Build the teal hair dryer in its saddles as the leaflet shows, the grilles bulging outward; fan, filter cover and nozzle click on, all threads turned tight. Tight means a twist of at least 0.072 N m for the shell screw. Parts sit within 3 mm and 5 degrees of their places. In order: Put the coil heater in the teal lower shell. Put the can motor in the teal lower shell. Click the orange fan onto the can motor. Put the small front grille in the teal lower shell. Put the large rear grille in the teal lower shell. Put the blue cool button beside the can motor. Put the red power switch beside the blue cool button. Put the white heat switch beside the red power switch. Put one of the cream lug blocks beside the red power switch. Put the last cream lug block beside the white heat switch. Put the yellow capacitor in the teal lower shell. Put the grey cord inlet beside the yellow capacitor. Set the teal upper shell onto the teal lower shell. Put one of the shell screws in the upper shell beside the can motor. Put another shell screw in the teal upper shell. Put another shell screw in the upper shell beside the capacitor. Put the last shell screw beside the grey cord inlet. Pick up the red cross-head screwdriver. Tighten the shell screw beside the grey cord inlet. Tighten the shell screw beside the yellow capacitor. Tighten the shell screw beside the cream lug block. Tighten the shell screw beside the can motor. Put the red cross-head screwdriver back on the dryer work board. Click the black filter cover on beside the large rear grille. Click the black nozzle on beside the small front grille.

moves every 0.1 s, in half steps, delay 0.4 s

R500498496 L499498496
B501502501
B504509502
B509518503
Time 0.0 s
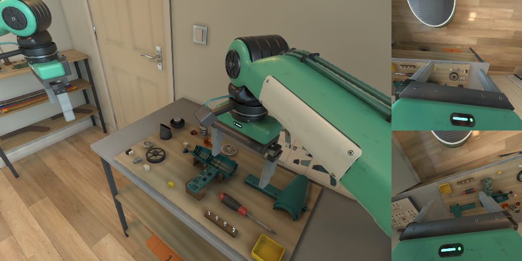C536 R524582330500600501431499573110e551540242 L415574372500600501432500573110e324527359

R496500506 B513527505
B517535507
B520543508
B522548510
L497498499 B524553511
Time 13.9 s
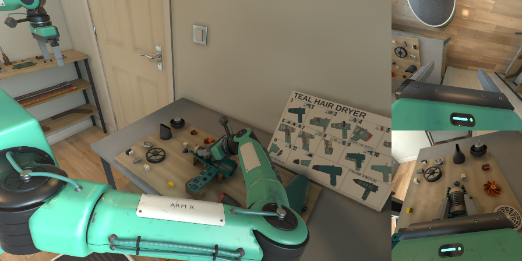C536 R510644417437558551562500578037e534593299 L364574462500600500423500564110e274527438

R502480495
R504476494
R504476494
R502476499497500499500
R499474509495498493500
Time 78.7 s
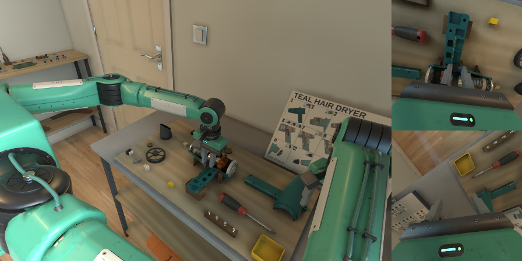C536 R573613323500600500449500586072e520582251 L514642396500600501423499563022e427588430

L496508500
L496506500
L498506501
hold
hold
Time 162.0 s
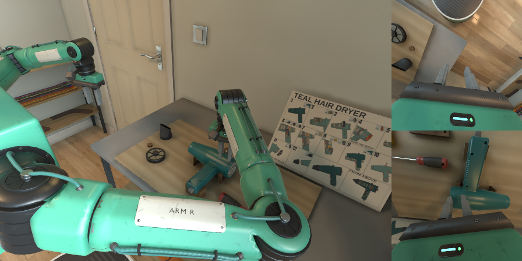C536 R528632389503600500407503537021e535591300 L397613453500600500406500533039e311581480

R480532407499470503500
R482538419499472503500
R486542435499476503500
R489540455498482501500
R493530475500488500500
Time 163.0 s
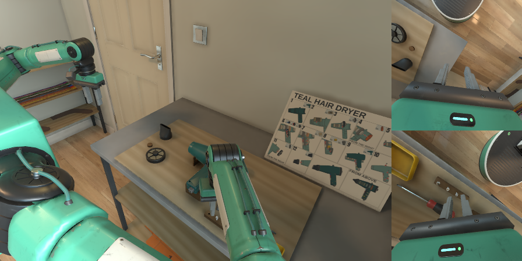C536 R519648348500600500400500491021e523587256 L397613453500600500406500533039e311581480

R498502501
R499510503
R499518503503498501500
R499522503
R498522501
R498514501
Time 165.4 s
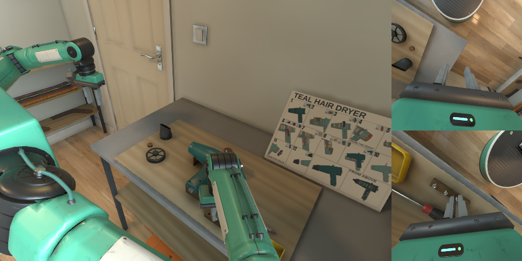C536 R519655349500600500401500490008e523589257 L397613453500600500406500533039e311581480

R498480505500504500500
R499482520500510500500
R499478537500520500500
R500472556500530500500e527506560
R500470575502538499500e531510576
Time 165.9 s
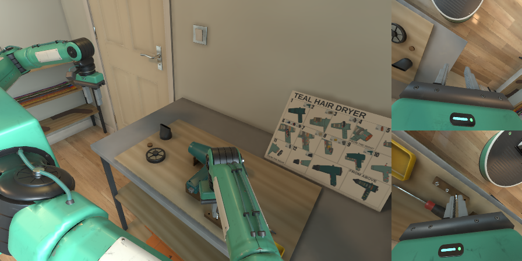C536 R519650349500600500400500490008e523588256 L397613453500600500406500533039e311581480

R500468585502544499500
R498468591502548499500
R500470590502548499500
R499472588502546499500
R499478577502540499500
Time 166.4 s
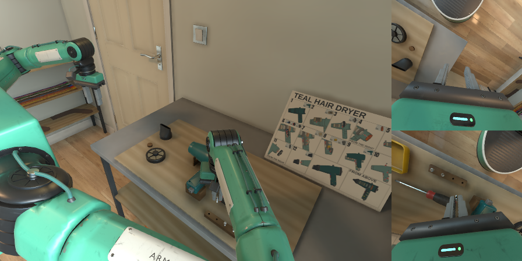C536 R520643361500600501401500513008e528590269 L397613453500600500406500533039e311581480

R498486558500532500500
R500492539502522499500
R499498520502512499500
R498502507
hold
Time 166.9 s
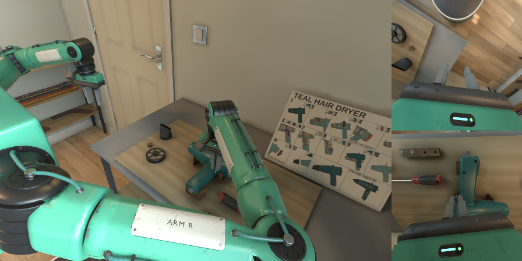C536 R520636387500600501417499556008e534594297 L397613453500600500406500533039e311581480

hold
hold
R499500498503500501500
R499504498504500505500
R499506498505500507500
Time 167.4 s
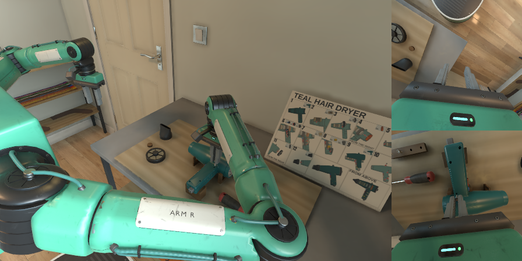C536 R520636392500600502422499563008e534595300 L397613453500600500406500533039e311581480

R497508499
R497508499
R497508499
R497508499
R497508499
R499508498
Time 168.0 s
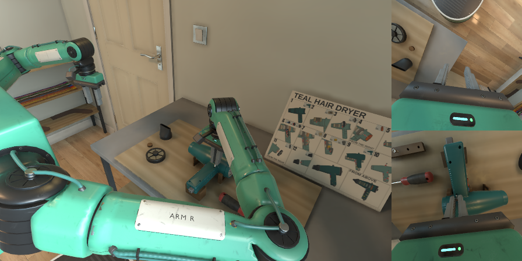C536 R520637392497600504422495563008e534596298 L397613453500600500406500533039e311581480

R499508498
R499508498e501498502
R499508498
R500508500
R497508499
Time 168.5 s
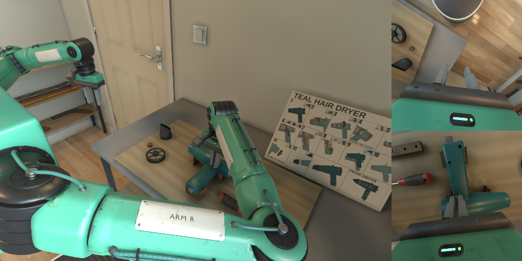C536 R520640392497600504422495563008e534597298 L397613453500600500406500533039e311581480

R497506499
hold
R499498498
hold
hold
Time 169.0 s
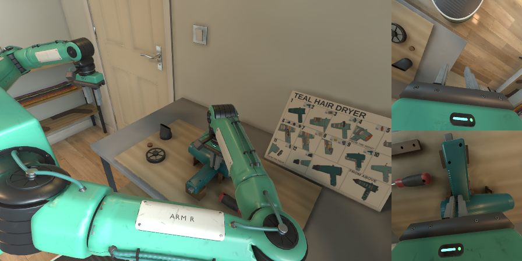C536 R520642392497600504422495563008e534597298 L397613453500600500406500533039e311581480

hold
hold
hold
R497498499500500500513
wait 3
R499496498
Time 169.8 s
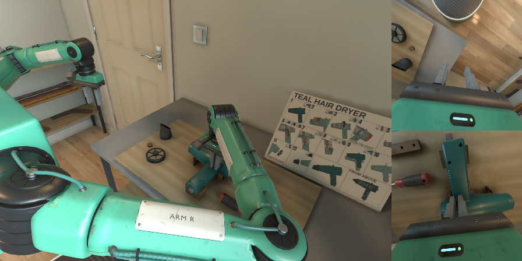C536 R520642392497600504422495563009e534597298 L397613453500600500406500533039e311581480

R499486498
R499476498
R499478496500498500500
R500484487500494500500
R501488470500488500500
R504490449499478498500
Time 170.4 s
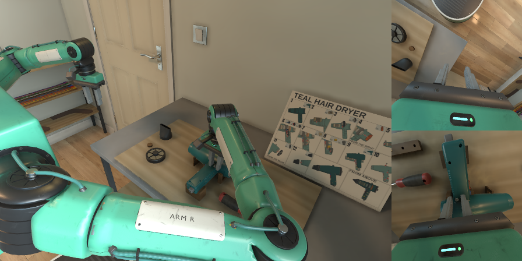C536 R520641392497600504422495563021e534596298 L397613453500600500406500533039e311581480

R507496427499468498500
R507504412497460499500
R509514405497456499500
R508520403497456499500
R508524403497456499500
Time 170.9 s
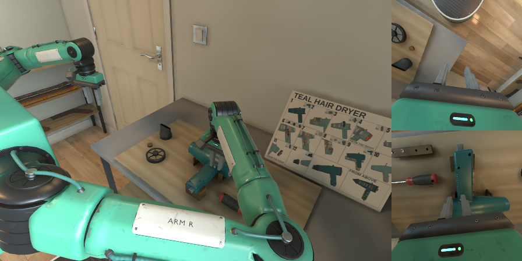C536 R521637385497600504416495554021e533594292 L397613453500600500406500533039e311581480

R508526407499458496500
R508526418499464496500
R505524434499470498500
R502518454500478500500
R502512471500486500500
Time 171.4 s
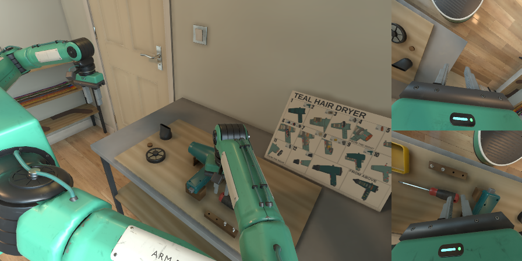C536 R523642360498600501401498516021e527590267 L397613453500600500406500533039e311581480

R501506487
hold
R497498499
hold
R497500499499500498500
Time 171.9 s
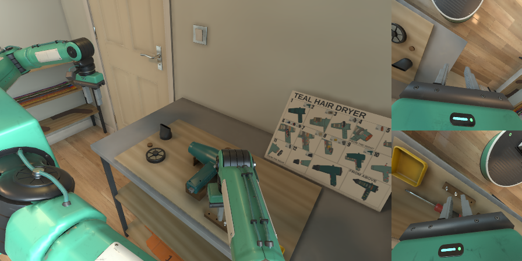C536 R525648344500600501400500491021e520585251 L397613453500600500406500533039e311581480

R498506501
R499514503
R499522503
R499524503
R500518500497500499500
R499510498
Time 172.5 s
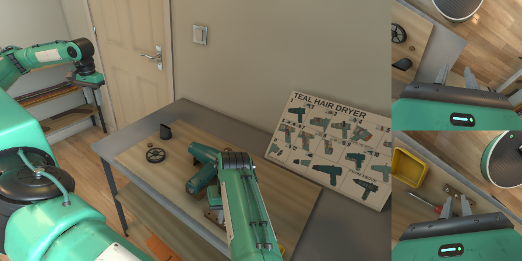C536 R525649343500600500400500490021e520586251 L397613453500600500406500533039e311581480

R497502499500500500500
hold
hold
R500498500500500500486
hold
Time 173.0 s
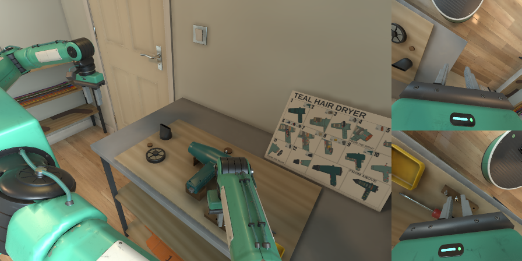C536 R525655344500600499400500490021e521587253 L397613453500600500406500533039e311581480

hold
R497498499
hold
hold
R497492499
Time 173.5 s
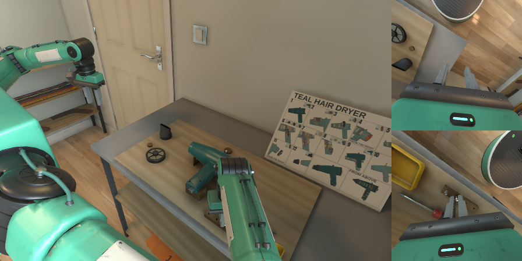C536 R525655344500600499400500490008e521587253 L397613453500600500406500533039e311581480

R499484498
R499476498
R498472501
R495476504500504500500
R492480512500508500500
R483476528502520499500
R473470547502532499500
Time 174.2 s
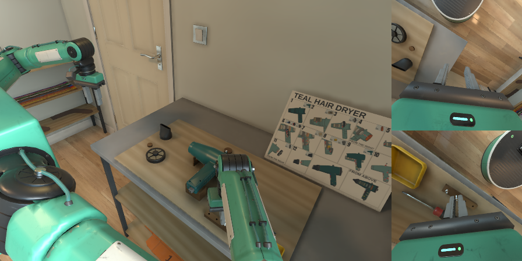C536 R525651344500600499400500490008e521587252 L397613453500600500406500533039e311581480

R460464564500544500500e533514566
R452462578500554500500
R450462583502558499500
R451468580502558499500
R459474567502548499500
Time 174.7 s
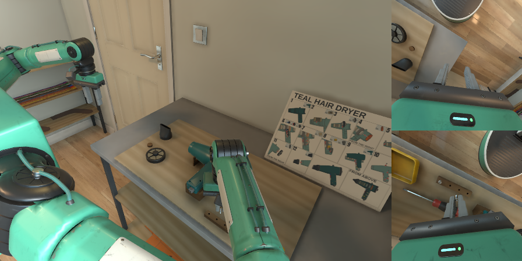C536 R521644352500600500400500510008e523588258 L397613453500600500406500533039e311581480

R469484548500536500500
R481494529500524500500
R490498514503512501500
R495500504
hold
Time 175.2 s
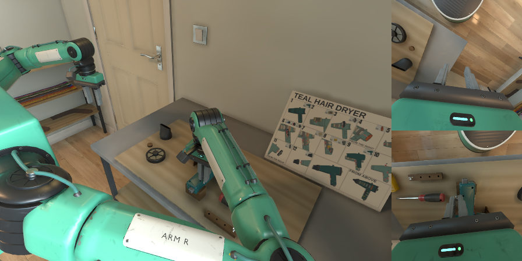C536 R509636372500600500417500556008e532593282 L397613453500600500406500533039e311581480

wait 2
R499500498501500502500
R501504497502500506500
R501508497504500505500
R499508498
R497508499
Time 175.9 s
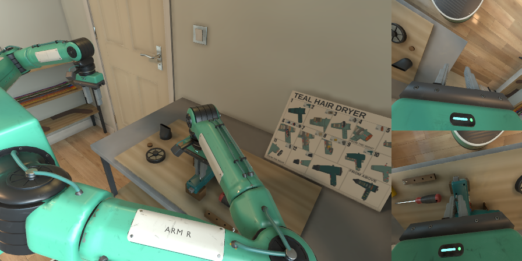C536 R507636376500600501422499563008e533594287 L397613453500600500406500533039e311581480

R497508499
R497508499
R497508499
R499508498
R499508498
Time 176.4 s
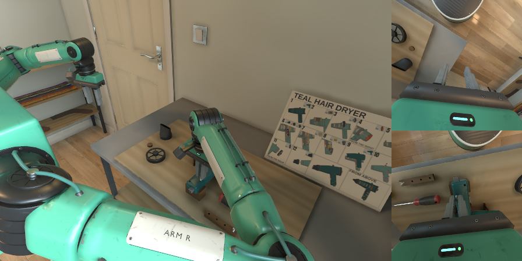C536 R507638376497600503422496563008e532595285 L397613453500600500406500533039e311581480

R499508498
R497508499
R497508499
R497508499
R500506500
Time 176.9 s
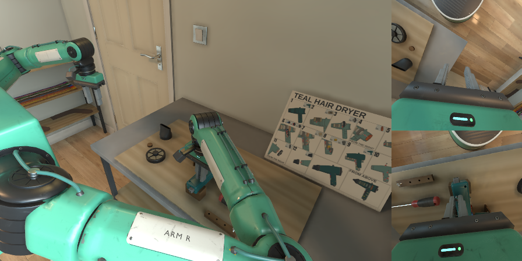C536 R507641376497600503422496563008e532596285 L397613453500600500406500533039e311581480

R499498498
hold
hold
hold
hold
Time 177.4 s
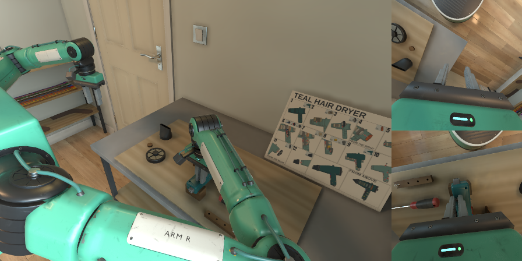C536 R507643375497600503422496563008e532596285 L397613453500600500406500533039e311581480

hold
R498498501500500500513
hold
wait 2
R499498498
R499488498
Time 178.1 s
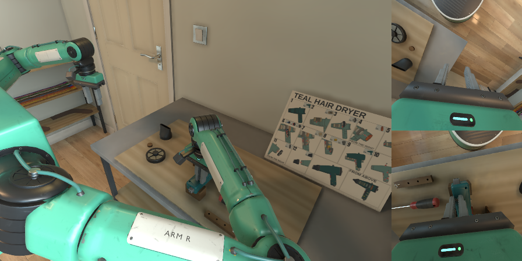C536 R507643376497600503422496563020e532596285 L397613453500600500406500533039e311581480

R499478498
R500478496
R504484488
R517488472
R529490453
R541500433497500499500
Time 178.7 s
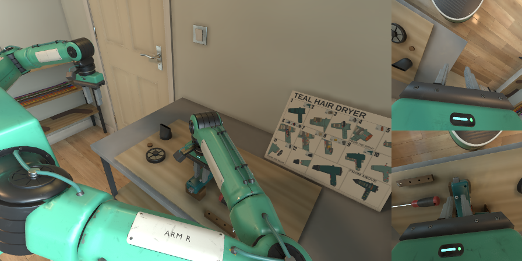C536 R507640376497600503422496563021e532596285 L397613453500600500406500533039e311581480

R552510416
R558522410497500499500
R558528410499500496500
R551532419499502496500
R542530431
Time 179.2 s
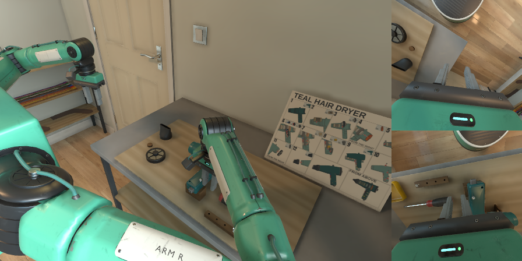C536 R515638363497600502422497563021e530592274 L397613453500600500406500533039e311581480

R530524450497500499500
R517516470
R508508486
hold
hold
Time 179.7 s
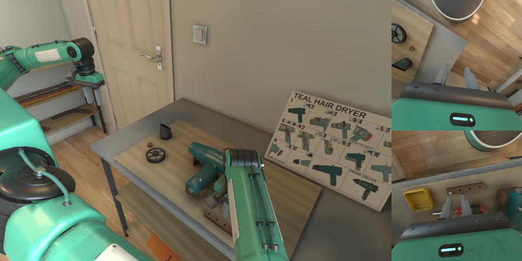C536 R529647342499600501423499564021e520585251 L397613453500600500406500533039e311581480

hold
R497506499
R497514499
R498522501
R498524501499500498500
R498518501
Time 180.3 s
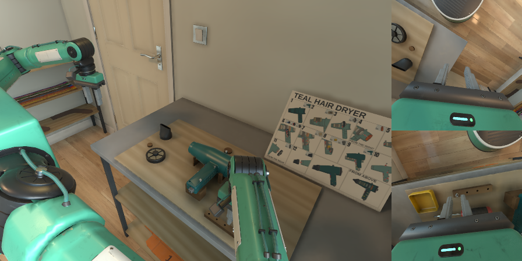C536 R531648339499600500423500563021e518584248 L397613453500600500406500533039e311581480

R498510501
hold
hold
R497498499
hold
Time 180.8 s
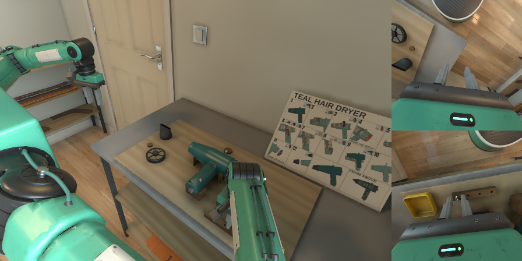C536 R531654339500600500423500563021e518585249 L397613453500600500406500533039e311581480

R497498499500500500486
hold
hold
hold
R498498501502500499497
hold
